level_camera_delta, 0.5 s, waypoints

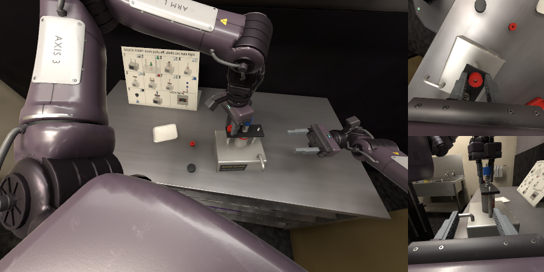R 313 426 287, -100 3 -3, -3 0 100, 64. L 93 394 325, 0 100 0, -40 0 92, 32. Base. Camera 607, 0 81 59, 100 0 0

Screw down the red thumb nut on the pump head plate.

R500500500500500500500 L500500500500364500500 B500500500
